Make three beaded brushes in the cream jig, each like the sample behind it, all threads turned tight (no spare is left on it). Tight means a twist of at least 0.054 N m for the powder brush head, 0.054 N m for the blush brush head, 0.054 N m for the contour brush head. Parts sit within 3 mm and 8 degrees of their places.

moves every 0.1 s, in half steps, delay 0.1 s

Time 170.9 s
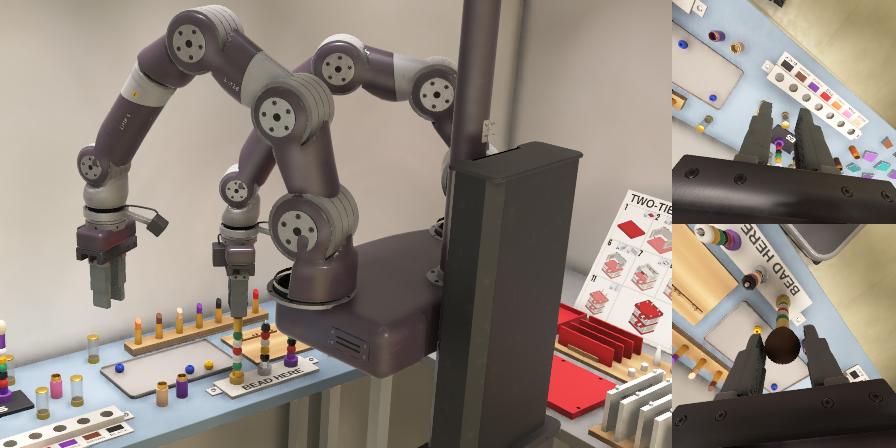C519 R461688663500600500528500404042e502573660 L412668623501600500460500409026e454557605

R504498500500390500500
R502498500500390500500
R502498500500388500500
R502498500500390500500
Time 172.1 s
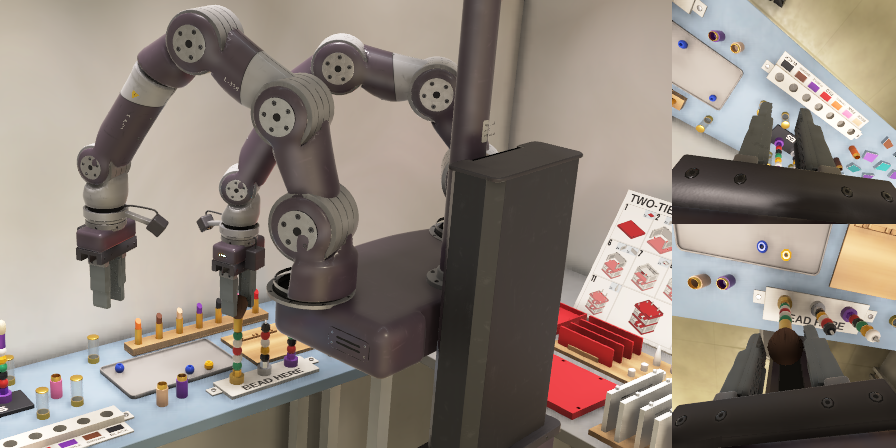C519 R461688663500600500544500590042e502573660 L412668623501600500460500409026e454557605

R502500500500528500500
R504500500500582500500
R504500500500608500496
R502500500500614500500
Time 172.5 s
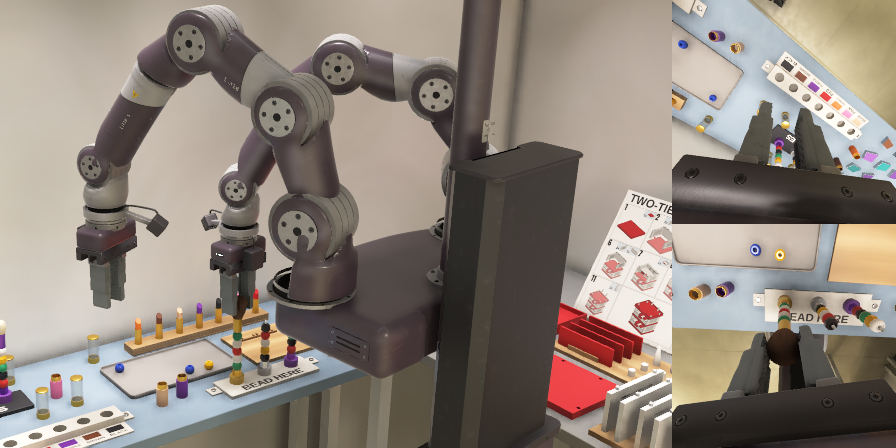C519 R461688663500600500569500573033e502573660 L412668623501600500460500409026e454557605

R502500500500612500500
R502500500500612500500
R504500500500612500500
R504500500500612500500
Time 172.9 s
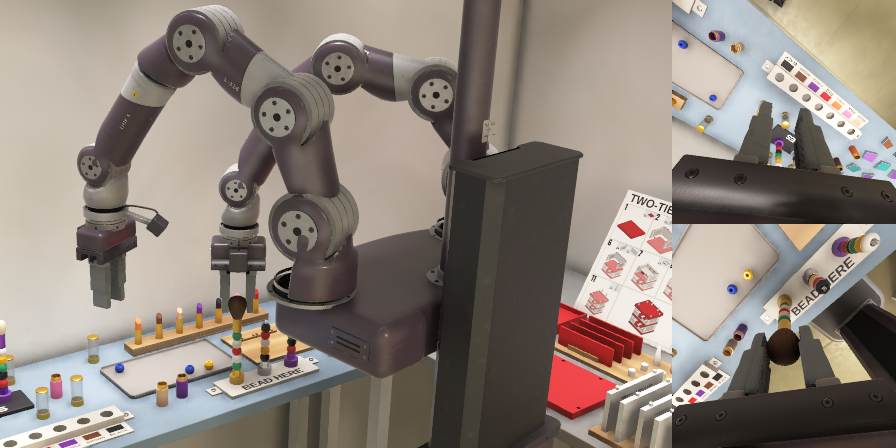C519 R461688663500600500600500498033e502573660 L412668623501600500460500409026e454557605

R504500500500612500500
R504500500500612498500
R504500500500612498500
R502500500500612500500e504506500 Le500498500
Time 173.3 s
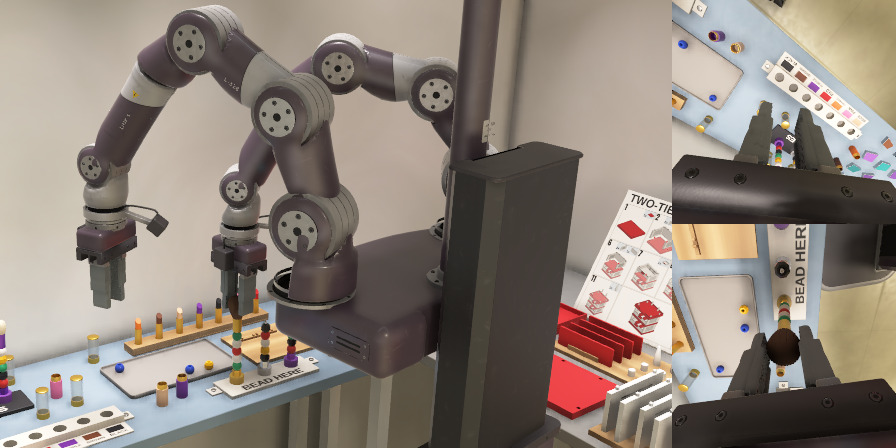C519 R461688663500600500566500425033e502573660 L412668623501600500460500409026e454557605

R502498500500612500500
R502498500500612500500
R502500500500612500500
R502500500500612502500
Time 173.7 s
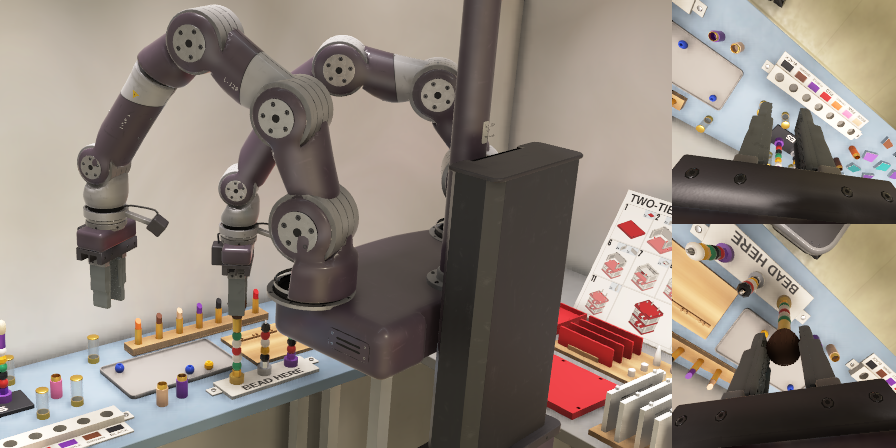C519 R461688663501600500490501401033e503574660 L412668623501600500460500409026e454557605

R504500500500612502500
R504498500498612502500
R502498500498612500500
R502500500500612500500
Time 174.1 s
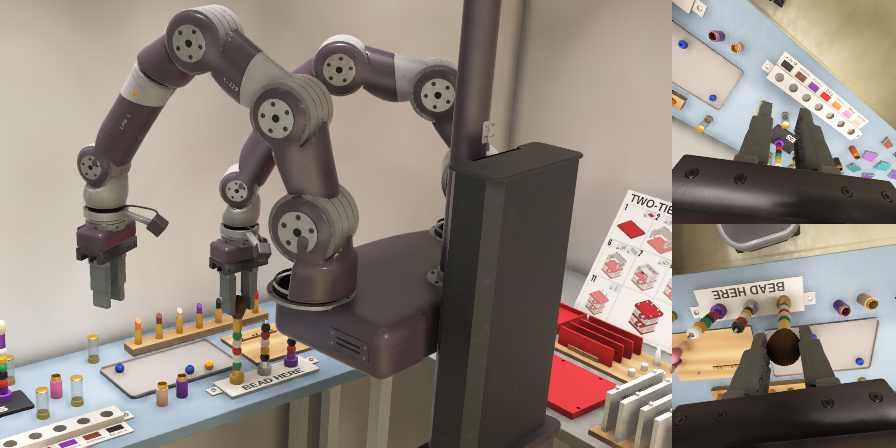C519 R462688663500600500420500441033e503573660 L412668623501600500460500409026e453557605

R502500498500612502500
R502498498500612502500
R502498500500612500500
R502500500500612500500
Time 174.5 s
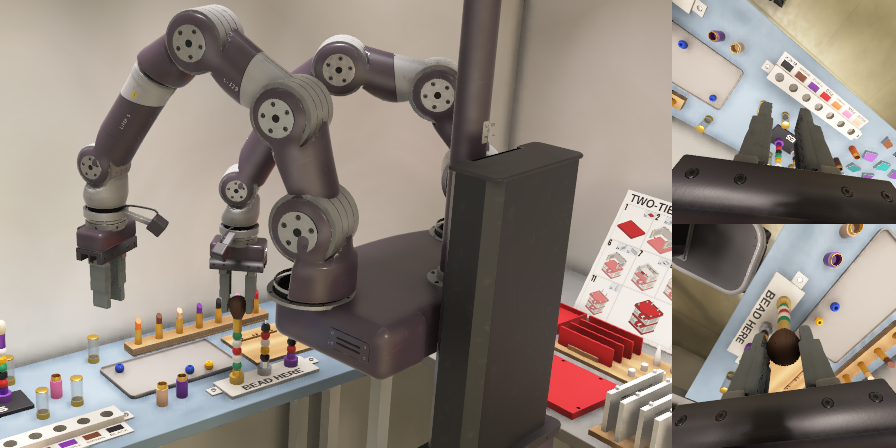C519 R461688663500600500402500519033e503573660 L412668623501600500460500409026e454557605

R504500500500612500500
R504498500500612500500
R504498500500612500500
R502498500500606500500
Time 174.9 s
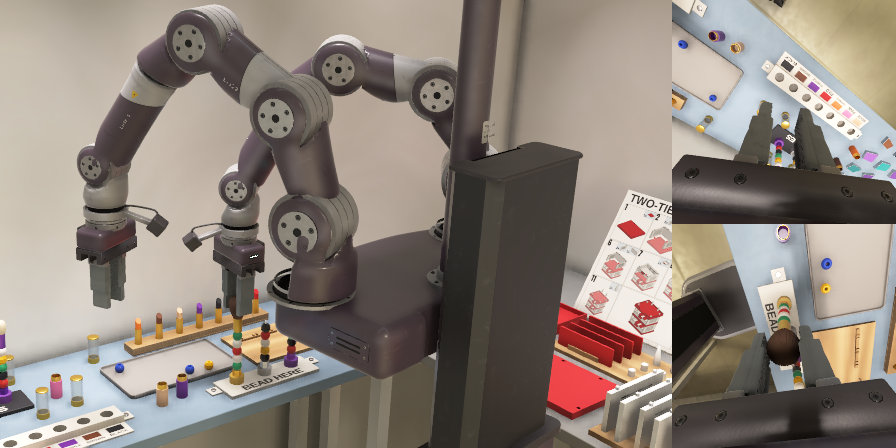C519 R461688663500600500456500590033e503573660 L412668623501600500460500409026e454557605

R502498500500566500500
R502498500500524500500
hold
hold
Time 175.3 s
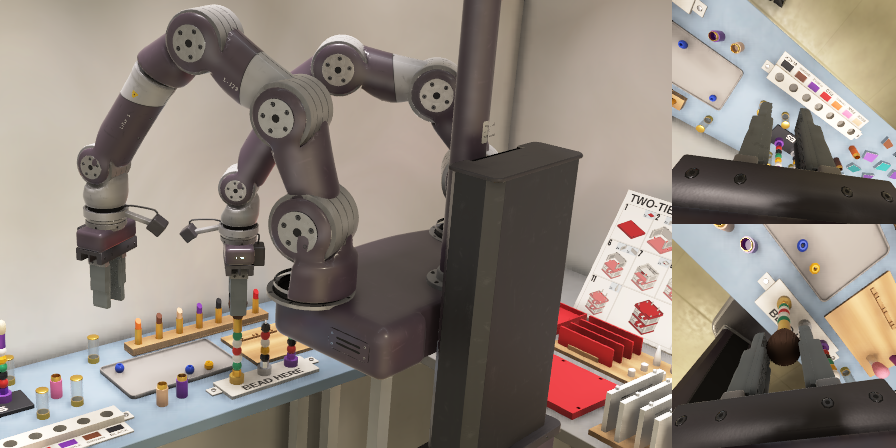C519 R461688663500600500485500599033e502573660 L412668623501600500460500409026e454557605

R504498500500454502510
R504498500500410502509
R502498500500392500500
R502500500500390500500
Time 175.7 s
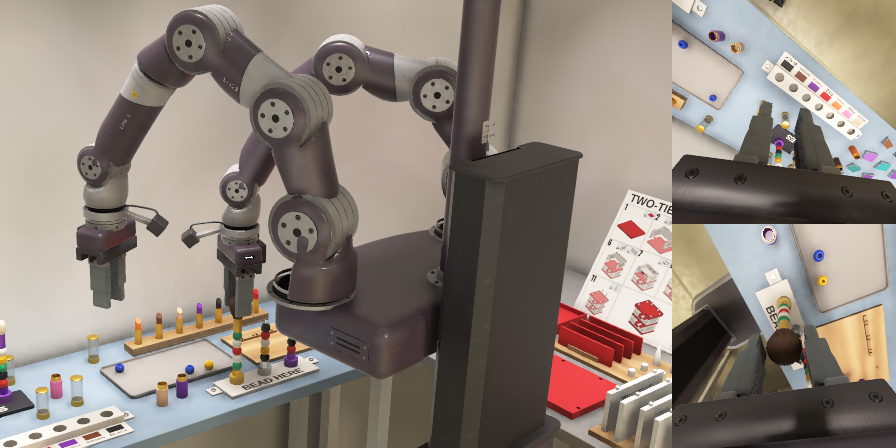C519 R461688663500600500446500584042e503573660 L412668623501600500460500409026e454557605

R502500500500388500500
R504498500500390500500
R504498500500390500500
R502498500500390500500
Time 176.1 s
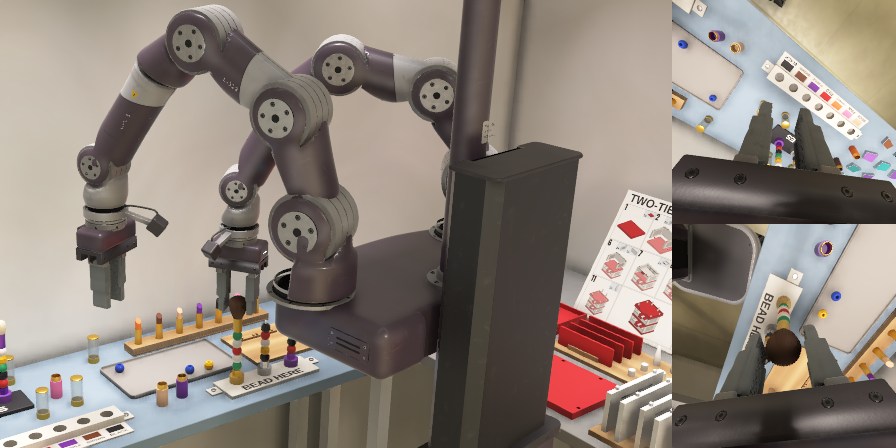C519 R461688663500600500402500518042e503573660 L412668623501600500460500409026e454557605

R502498500500390500500
R502498500500390500500
R502498500500390500500
R502498500500390500500
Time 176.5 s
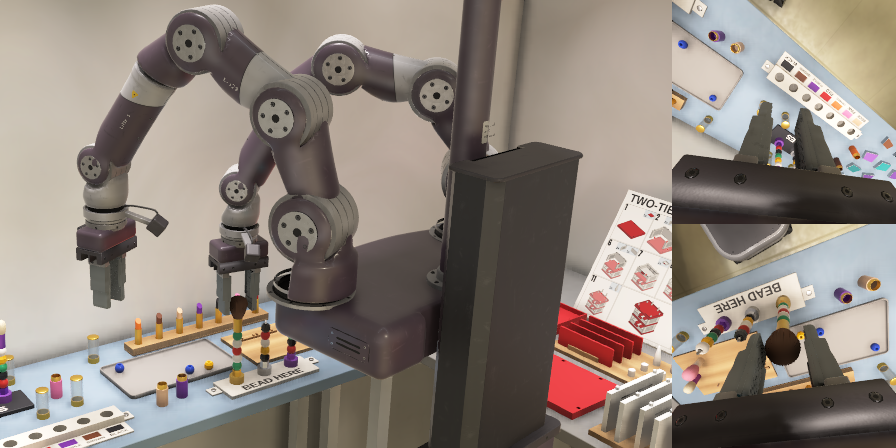C519 R461688663500600500419500441042e502573660 L412668623501600500460500409026e454557605

R504498500500390500500
R504498500500390500500
R502498500500390500500
R502500500500390500500
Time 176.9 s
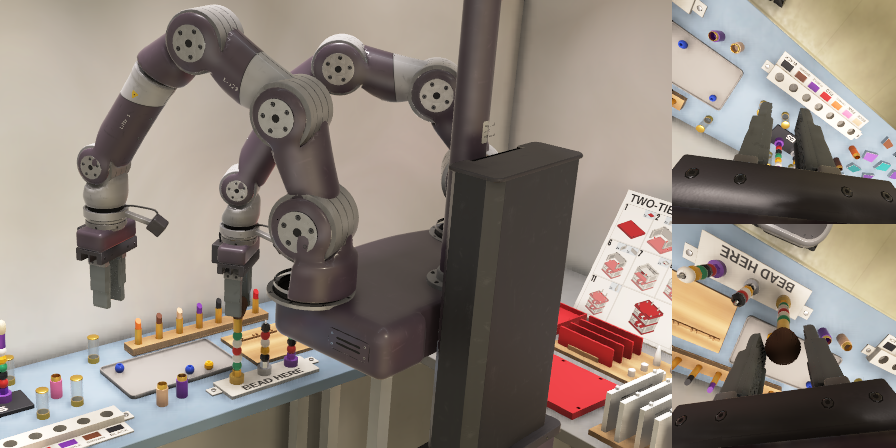C519 R461688663500600500488500401042e503573660 L412668623501600500460500409026e454557605

R502500500500390500500
R502498500500390500500
R504498500500390500500
R504498500500390500500
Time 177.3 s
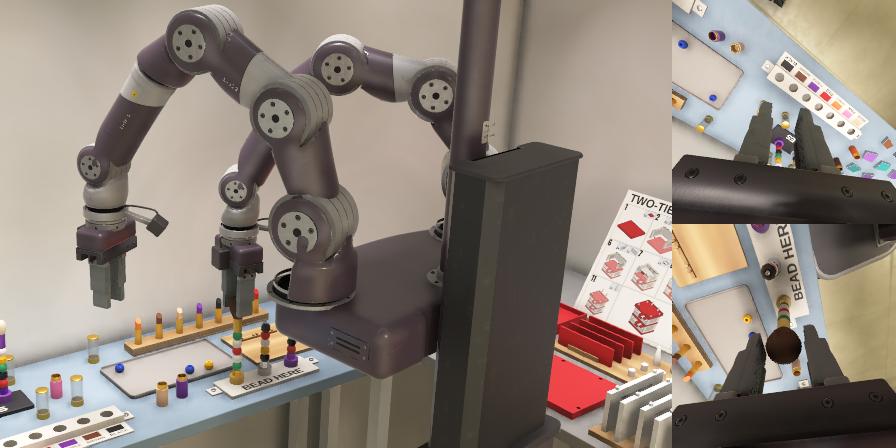C519 R461688663500600500564500423042e502573660 L412668623501600500460500409026e454557605

R502498500500390500500
R502498500500390500500
R502498500500390502500
R502498500500388502500
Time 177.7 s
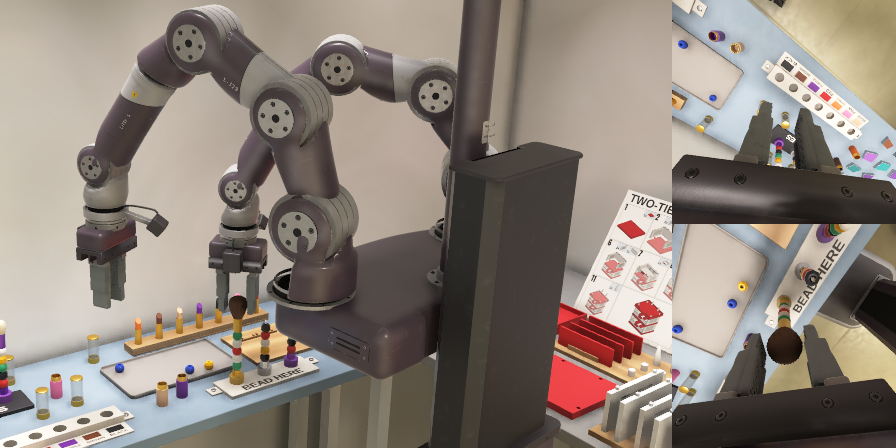C519 R461688663500600500600499493042e502573660 L412668623501600500460500409026e454557605

R504498500500388500500
R504498500500390500500
R502498500500390500500
R502498500500396500500
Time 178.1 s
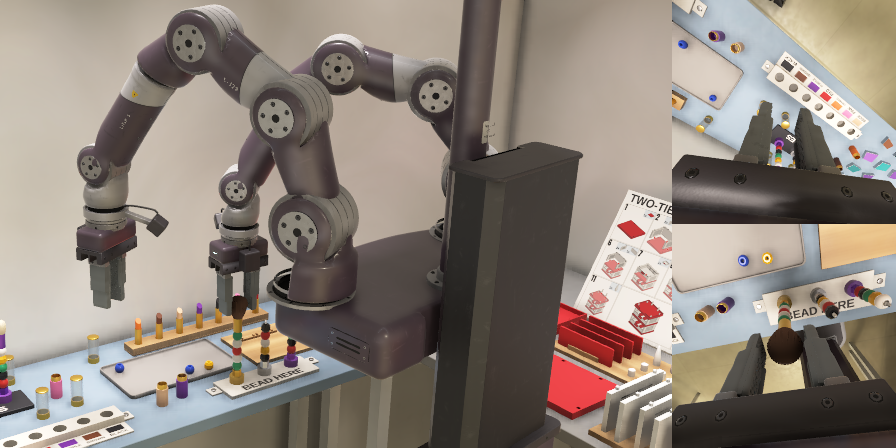C519 R461688663500600500573500568042e502573660 L412668623501600500460500409026e454557605

R502500500500424500500
R504500500500464502489
R504498500500528502500
R504498500500582500500
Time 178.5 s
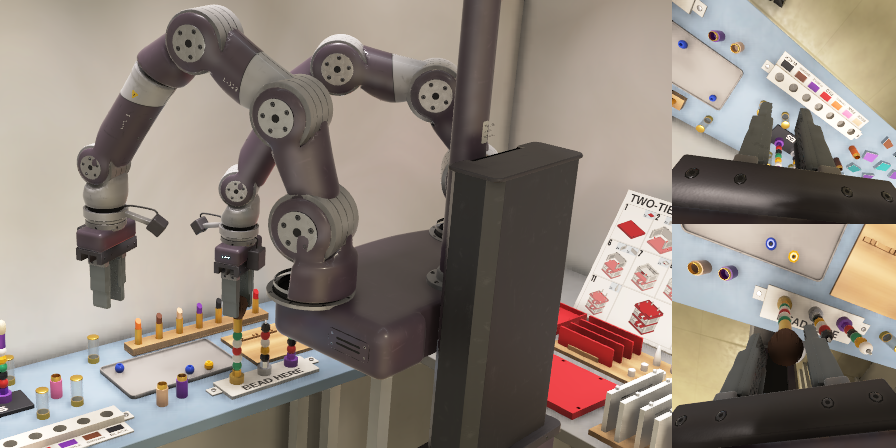C519 R461688663500600500539500592042e502573660 L412668623501600500460500409026e454557605

R502498500500608500500
R502498500500612500500
R502498500500612500500
R504498500500612500496
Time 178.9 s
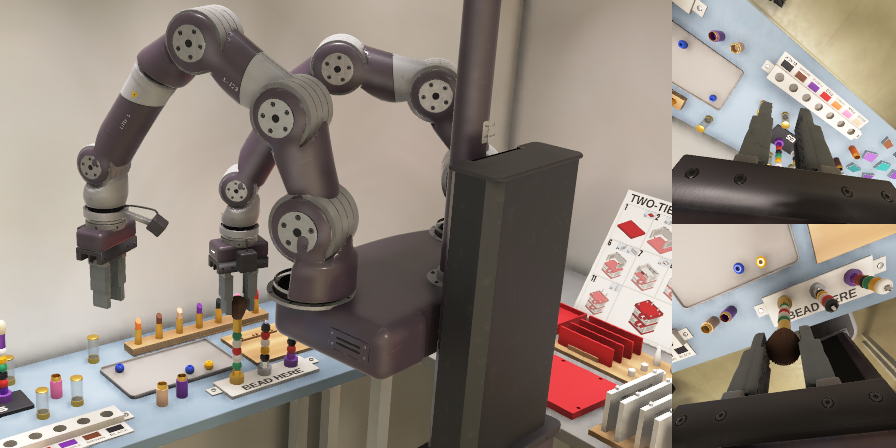C519 R461688663500600500592500539033e502573660 L412668623501600500460500409026e454557605

R504498500500612500500
R504498500500612500500
R502498500500612500500
R502498500500612500500
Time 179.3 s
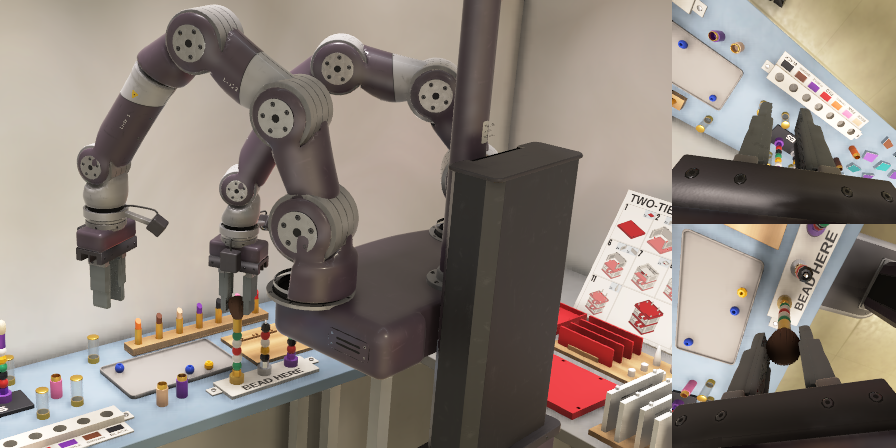C519 R461688663500600500591500459033e502573660 L412668623501600500460500409026e454557605

R504498500500614500500
R504498500500612500500
R504498500498612500500
R502498498498612500500
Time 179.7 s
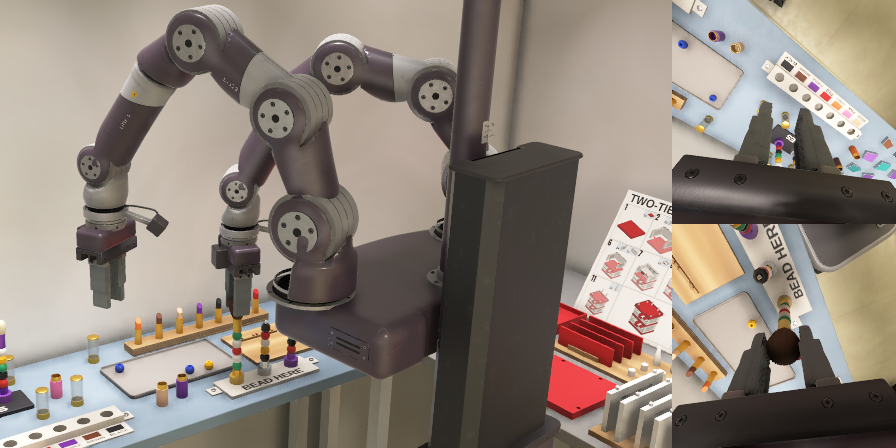C519 R461688663500600501531501405033e502573660 L412668623501600500460500409026e454557605

R502498498500612500500
R502500500500612500500
R504500500498612502500
R504498500498612502500e506504502 Le500498500
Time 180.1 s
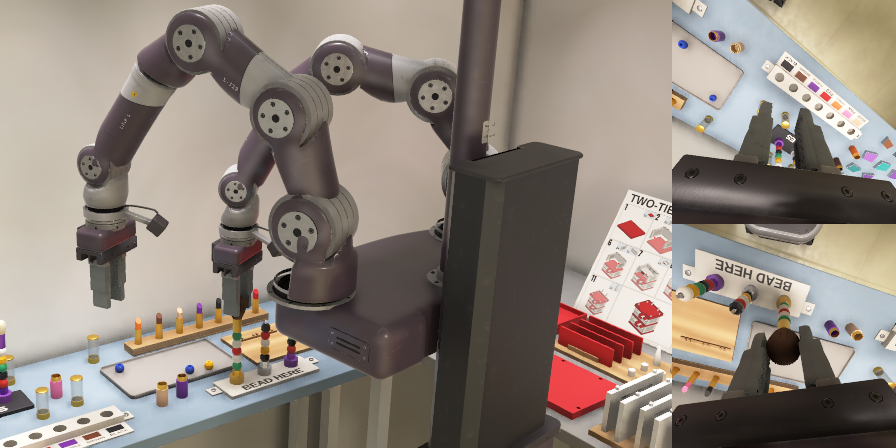C519 R461688663500600500451501413033e502573660 L412668623501600500460500409026e454557605

R502498500500614500500
R502498500500612500500
R502498500500612500500
R502498500500612500500
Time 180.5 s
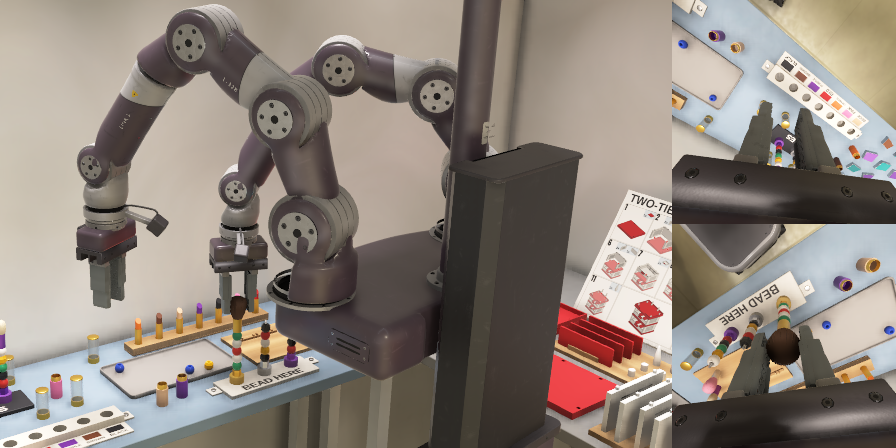C519 R461688663500600500403500478033e503574660 L412668623501600500460500409026e453557605

R502498500500612500500
R504498500500612502500
R504498500500612502500
R502498500500612500500
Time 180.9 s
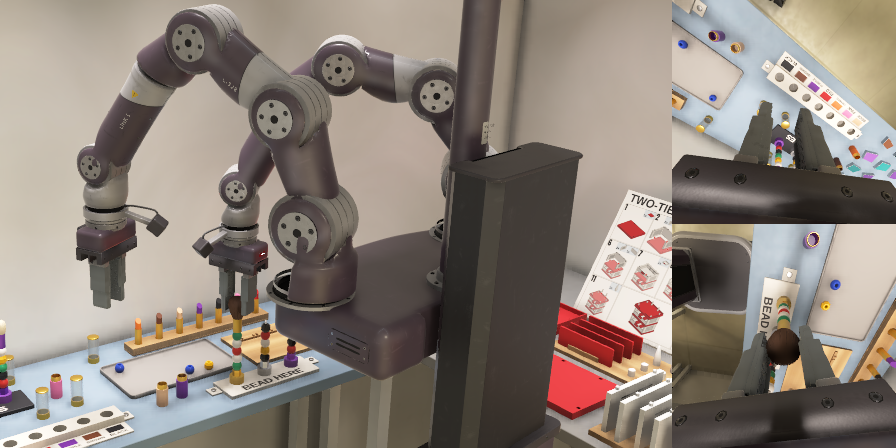C519 R461688663500600500418500557033e503574660 L412668623501600500460500409026e453557605

R502498498500612500500
R502498498500604500500
R504498500500564500500
R504498500500524500500
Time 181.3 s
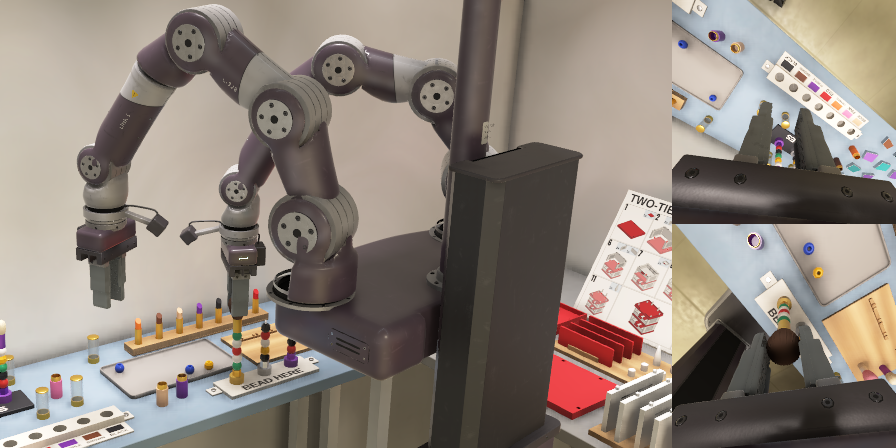C519 R461688663500600500480500598033e503573660 L412668623501600500460500409026e453557605

hold
hold
R502498500500456500510
R502498500500410500509
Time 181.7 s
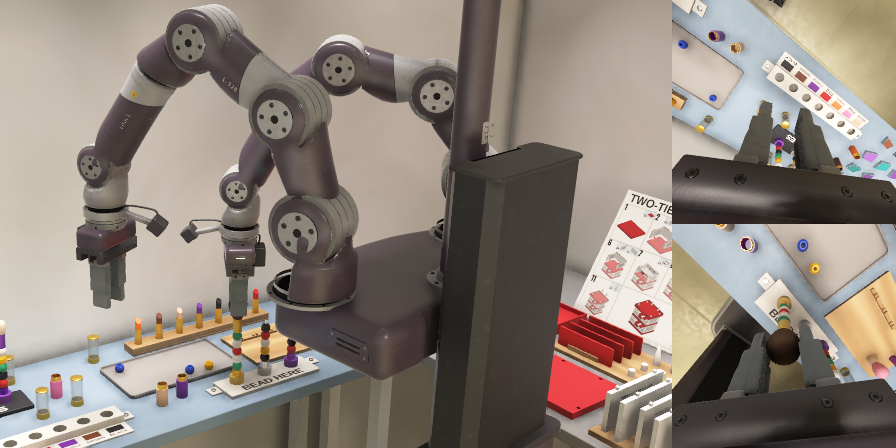C519 R461688663500600500481500598033e503573660 L412668623501600500460500409026e453557605

R502498500500390500500
R502498500500390500500
R502498500500390500500
R502500500500390500500
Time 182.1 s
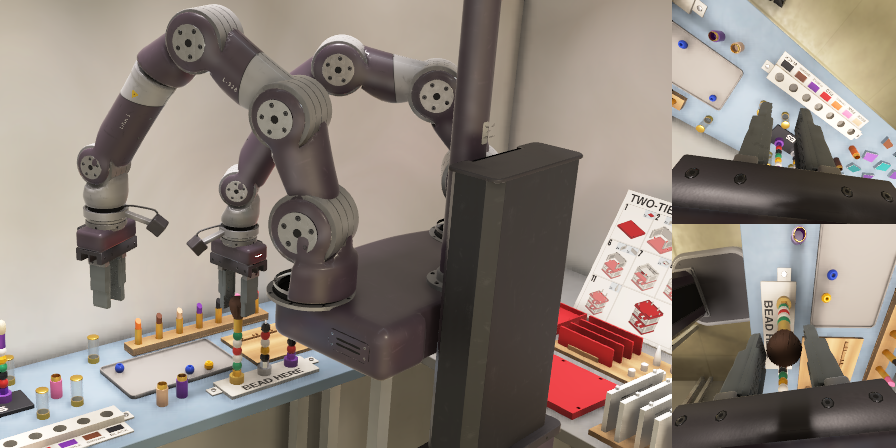C519 R461688663500600500417500555042e502573660 L412668623501600500460500409026e453557605

R502498500500390500500
R504498500498390500500
R504498500498390500500
R502498500500390500500
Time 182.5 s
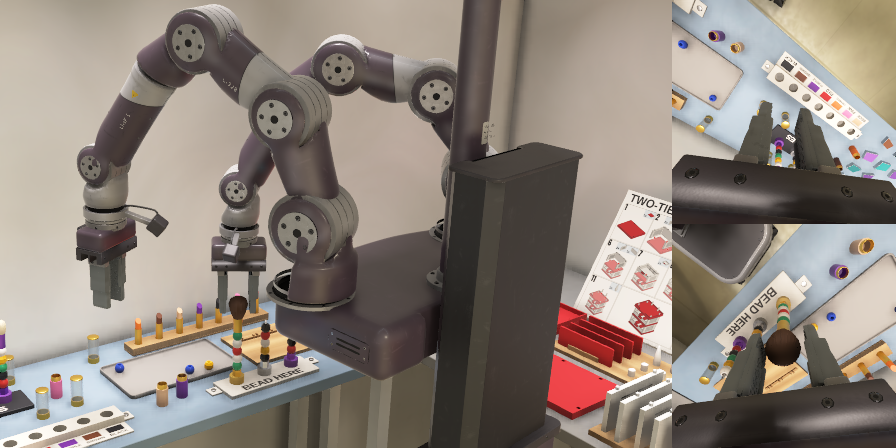C519 R461688663500600500403500478042e502573660 L412668623501600500460500409026e453557605

R502498500500388500500
R502498500500390500500
R502498500500390500500
R504498500500390500500
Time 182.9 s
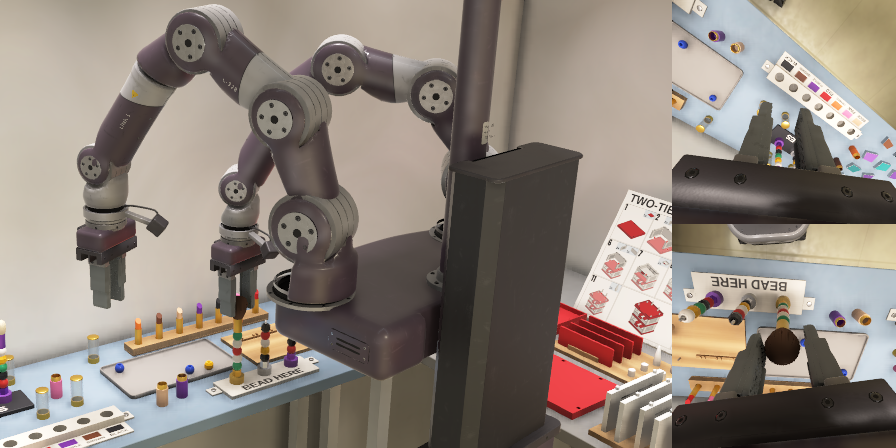C519 R461688663500600500449500414042e502573660 L412668623501600500460500409026e453557605

R504500500500390500500
R502500500500390500500
R502498500500390500500
R502498500500388500500
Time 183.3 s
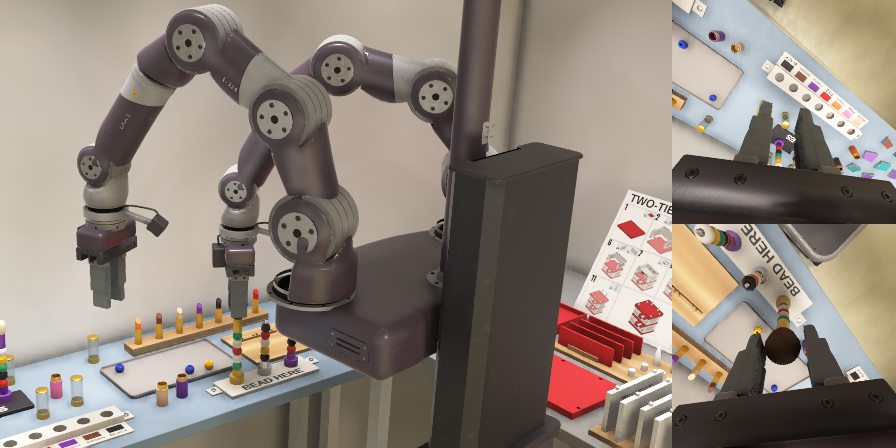C519 R461688663500600500528500404042e502574660 L412668623501600500460500409026e453557605

R504498500500388502500
R504498500500390502500
R504498500500390500500
R502498500500390500500
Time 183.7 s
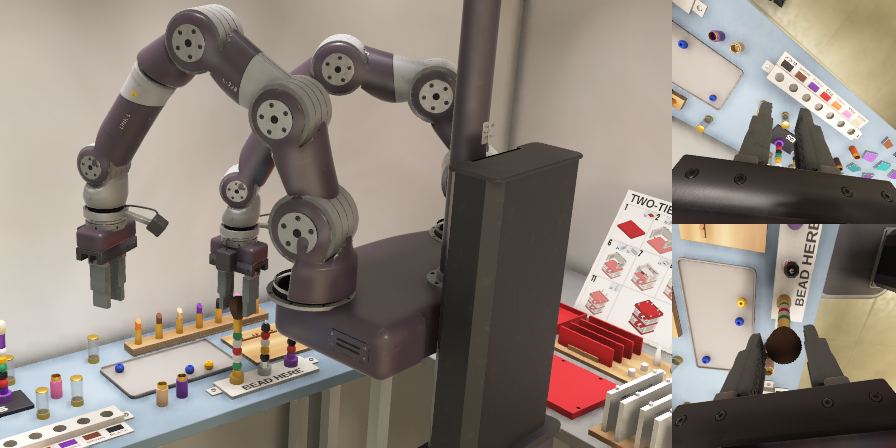C519 R461688663500600500589500455042e502573660 L412668623501600500460500409026e453557605

R502498500500390500500
R502498502500390500500
R504500500500390500500
R504500500500390500500
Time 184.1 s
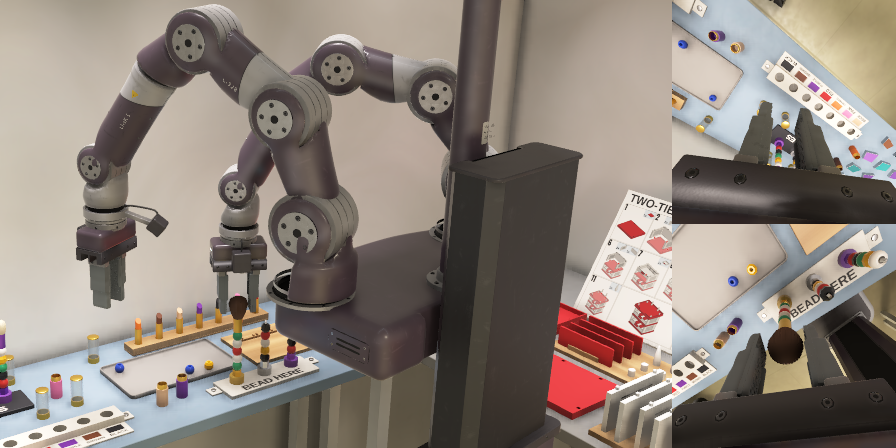C519 R461688663500600500594500534042e502573660 L412668623501600500460500409026e453557605

R504498500500390502500
R502498500500396502500
R502498500500424500500
R502498500500464500489
